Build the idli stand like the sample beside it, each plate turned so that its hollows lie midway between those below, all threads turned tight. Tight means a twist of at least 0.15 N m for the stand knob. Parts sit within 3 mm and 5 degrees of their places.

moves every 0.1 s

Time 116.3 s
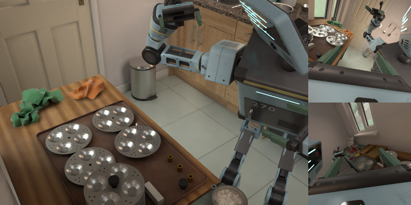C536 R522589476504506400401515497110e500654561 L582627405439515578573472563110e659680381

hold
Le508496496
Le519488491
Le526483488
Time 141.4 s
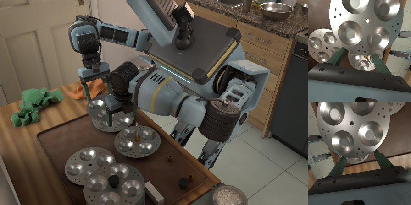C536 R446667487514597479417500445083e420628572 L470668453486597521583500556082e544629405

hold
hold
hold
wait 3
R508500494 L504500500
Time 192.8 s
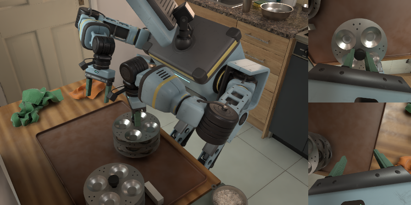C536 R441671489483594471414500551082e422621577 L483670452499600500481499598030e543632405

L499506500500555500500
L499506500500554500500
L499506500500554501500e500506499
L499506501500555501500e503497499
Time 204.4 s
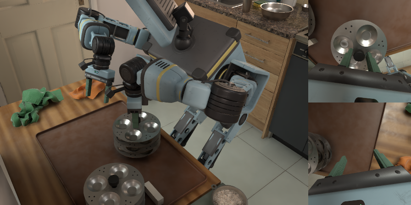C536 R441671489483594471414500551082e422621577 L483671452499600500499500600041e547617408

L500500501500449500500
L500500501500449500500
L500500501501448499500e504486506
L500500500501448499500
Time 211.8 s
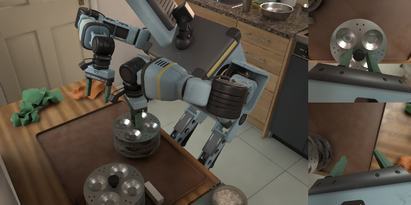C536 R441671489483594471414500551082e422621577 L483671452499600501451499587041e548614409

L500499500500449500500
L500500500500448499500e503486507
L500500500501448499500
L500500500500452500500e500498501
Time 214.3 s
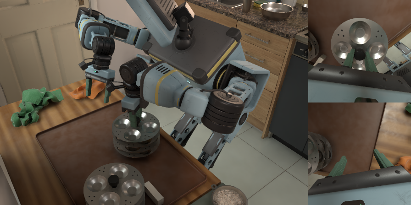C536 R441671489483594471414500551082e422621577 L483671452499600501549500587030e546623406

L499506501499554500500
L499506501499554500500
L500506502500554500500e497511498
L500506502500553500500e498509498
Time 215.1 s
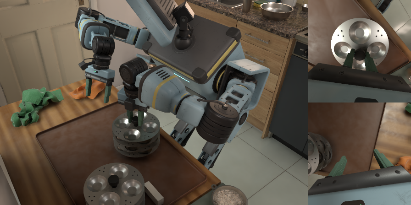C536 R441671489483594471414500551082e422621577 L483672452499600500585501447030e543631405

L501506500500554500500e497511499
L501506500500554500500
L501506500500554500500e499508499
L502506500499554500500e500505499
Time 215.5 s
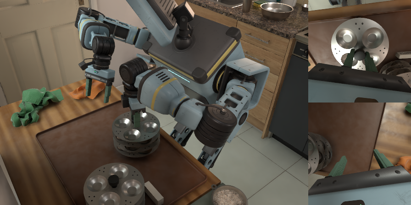C536 R441671489483594471414500551082e422621577 L482672452499600501519501402030e542634405

L502506499499554500500e500505499
L502505499499546499500
L502502498499532499500
L501501498499518499500
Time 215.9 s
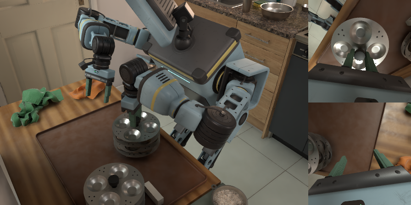C536 R441671489483594471414500551082e422621577 L483672452499600501455501411030e542636404

L501501499
L500501500499502500511
hold
hold
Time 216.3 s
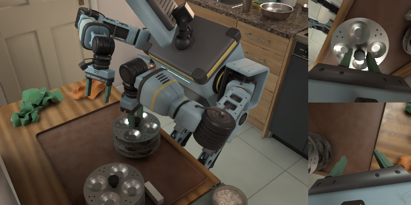C536 R441671489483594471414500551082e422621577 L483672452499600501449500414041e541637405

hold
hold
hold
L500500500500478500500
L500500500500456500500
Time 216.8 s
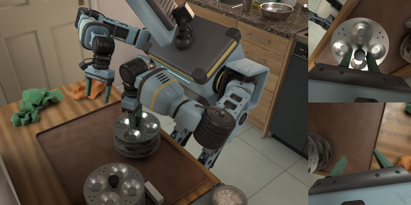C536 R441671489483594471414500551082e422621577 L483672452499600500471500404041e541636405

L500499500501448499500e503492500
L500500500501448499500
L500500500500448500500
L500500500500448500500e504491500
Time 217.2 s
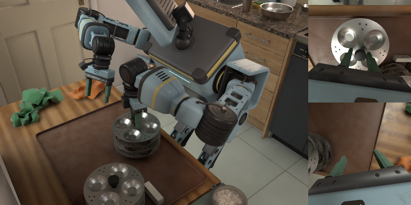C536 R441671489483594471414500551082e422621577 L483672452499600500548501412041e542633405

L500500500501448500500
L500500500501448500500e504489501
L500500500500447499500
L500500500500448499500
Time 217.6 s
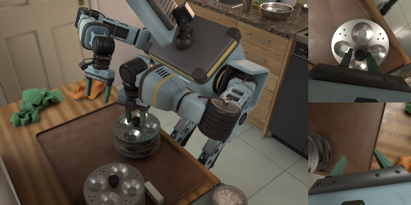C536 R441671489483594471414500551082e422621577 L483672452500600500596500473041e544628405

L500500500500448500500
L500499500500448500500e505489501
L500500500501448500500
L500500500501448500500
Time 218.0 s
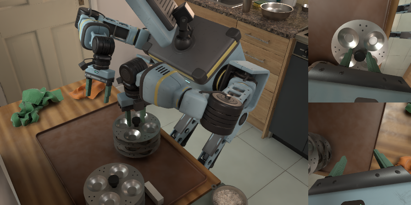C536 R441671489483594471414500551082e422621577 L483672452499600501587500550041e545624406

L500500500500448500500e503488503
L500500500500448500500
L500500501500448500500
L500500500501448499500e503488504
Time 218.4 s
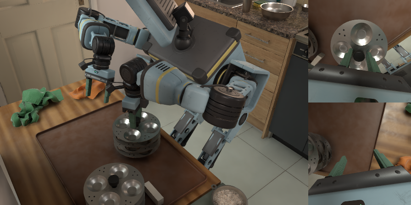C536 R441671489483594471414500551082e422621577 L483672452499600500525500597041e546620407

L500500500501448499500
L500499500500448500500
L500500500500448500500
L500500500500448500500e502487506
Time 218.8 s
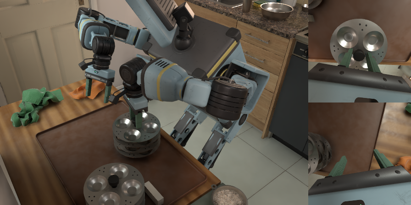C536 R441671489483594471414500551082e422621577 L483672452499600500456499590041e548615409

L500500500500448499500
L500500501501448500500
L500500501501448500500e503486507
L500500500500452499500
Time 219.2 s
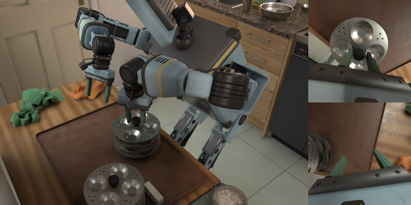C536 R441671489483594471414500551082e422621577 L483672452499600501403499523041e549609412

L500499500500470500500
hold
L500500499500499500500
hold
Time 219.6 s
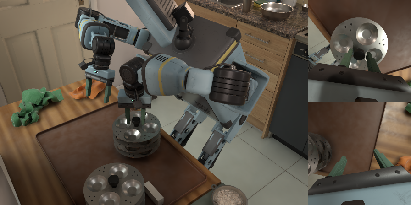C536 R441671489483594471414500551082e422621577 L483672452499600500400499505041e549607413

L500501500500500500460
hold
L500500500
hold
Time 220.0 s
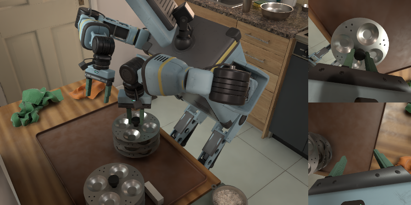C536 R441671489483594471414500551082e422621577 L483672452499600500400499505030e549607413

L500502500500505500500
L500506500500512500500e497513493
L500508500500524500500e495520490
L500509500500539500500e495520491
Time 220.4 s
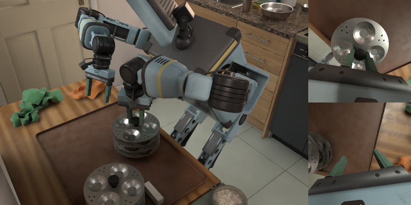C536 R441671489483594471414500551082e422621577 L483672452499600500405499532030e548611411

L500509500500549500500e496517493
L499509500500552500500e496515494
L499509500500551500500
L499509500500552500500
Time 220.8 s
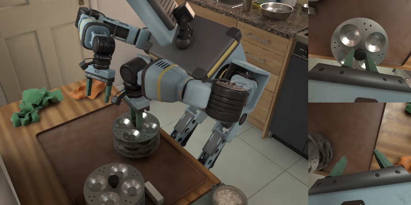C536 R441671489482594471414500551082e422621577 L483672452499600500454500589030e547616408

L499509500500552500500
L499509500500552500500e497513496
L499509501500552500500
L499509501500552500500
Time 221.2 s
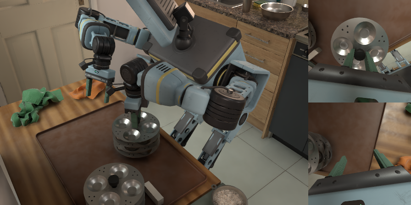C536 R441671489483594471414500551082e422621577 L483672452499600500530501595030e546621407

L499509501500552500500e498510497
L499509501500552500500e498506499
L499509502500552500500e497510498
L499509502500552499500e496513497
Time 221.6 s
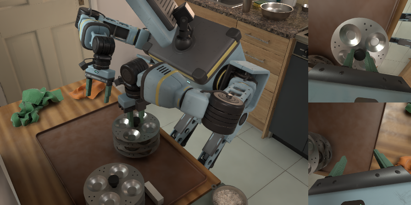C536 R441671489483594471414500551082e422621577 L483672452498600500589502546030e546624406

L499508502500552499500e495513498
L500509502500552499500e495514498
L500509502500552499500e496512498
L500509502500553499500
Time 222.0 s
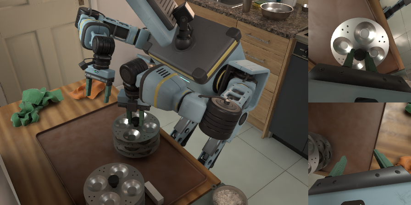C536 R441671489483594471414500551082e422621577 L483672452499600500595501470030e544628405

L501509502500552499500
L501509502501552499500
L501509502500552499500e497511499
L501509502500552499500e497511499
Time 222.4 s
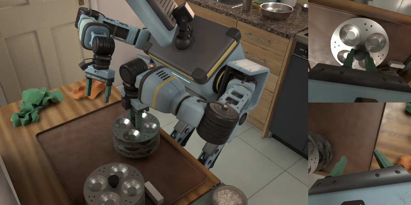C536 R441671489483594471414500551082e422621577 L482672452498600500547501412030e543632405

L502509501500545499500e497511499
L502509501500532499500e498509499
L502508501500519499500e499507499
Le500504499
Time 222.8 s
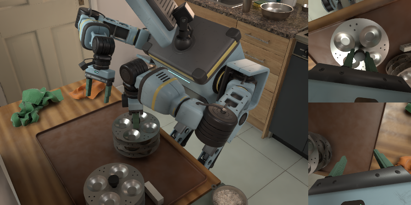C536 R441671489483594471414500551082e422621577 L483672452499600500509500400030e542634405

L501507500501503499500
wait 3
L501504500
L501502500
hold
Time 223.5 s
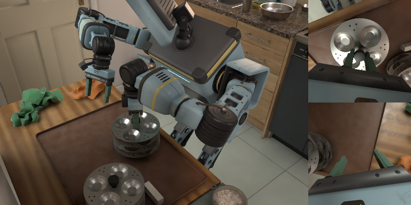C536 R441671489483594471414500551082e422621577 L483672452499600500508501400030e542634404

L501502500500501500521
hold
L500501500
hold
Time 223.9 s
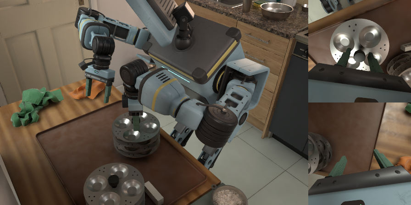C536 R441671489483594471414500551082e422621577 L483673452499600500508500400051e543634404

L500498501
L500493500
L501486499
L504478498500499500500e507479502
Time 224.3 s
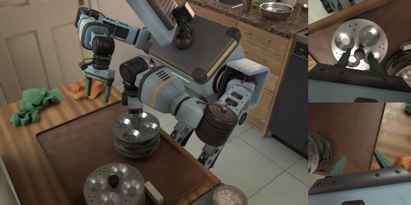C536 R441671489483594471414500551082e422621577 L483671452499600500508500400051e543633405

L508475495499497502508e515474500
L520481485498492506500e531484491
L531489476497487508516
L537493472496485509500
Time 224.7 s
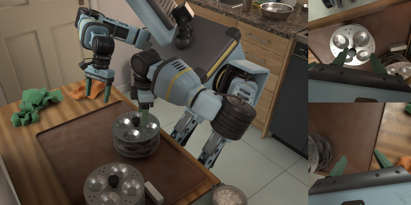C536 R441671489483594471414500551082e422621577 L491661446492600497519499402068e555625401

L539494472495485510508
L538494472495485510500
L537493472496485509504e557505494
L530495477497488507500
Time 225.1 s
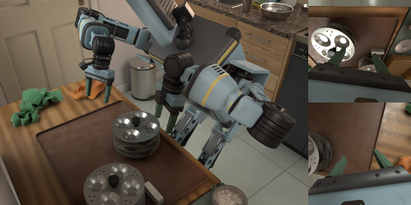C536 R441671489483594471414500551082e422621577 L508658433478597487542497409080e580627397

L521497485497491505500
L511498492
hold
L500500500500500500500
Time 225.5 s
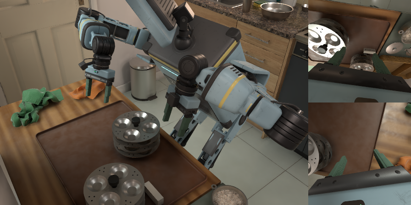C536 R441671489483594471414500551082e422621577 L514657429475595482549497413080e589629397

hold
hold
hold
hold
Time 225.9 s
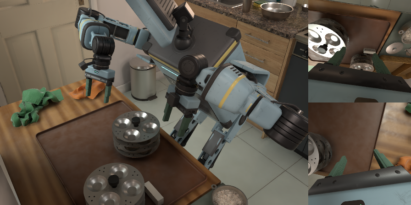C536 R441671489483594471414500551082e422621577 L514657429474595482549497413080e589629397

hold
hold
hold
hold
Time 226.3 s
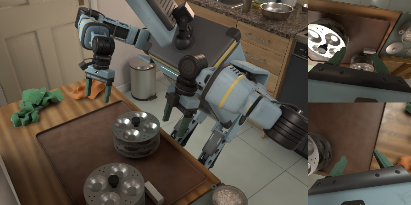C536 R441671489483594471414500551082e422621577 L514657429475595482549497413080e589629397

done
